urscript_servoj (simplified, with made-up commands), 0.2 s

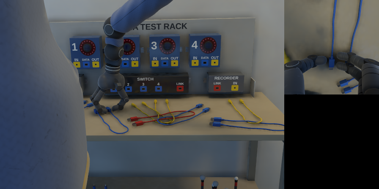R joints 95 35 -124 91 -50 4 37, 837 -216 804, 8 13 -99, -34 94 10, 26, tips 0 -25 158, 15 23 160, -15 24 160. Torso joints 751. Camera -501 -284 1294, 95 -5 -30, -6 -100 -3
servoj([1.6637, 0.6024, -2.1699, 1.5830, -0.8669, 0.0706, 0.6448])
rq_move(212)
set_thumb([0.000, -0.025, 0.158])
set_index([0.015, 0.023, 0.160])
set_middle([-0.015, 0.024, 0.160])
set_torso([0.751])

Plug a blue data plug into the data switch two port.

servoj([1.6642, 0.6034, -2.1678, 1.5844, -0.8684, 0.0733, 0.6443])
set_thumb([0.000, -0.025, 0.159])
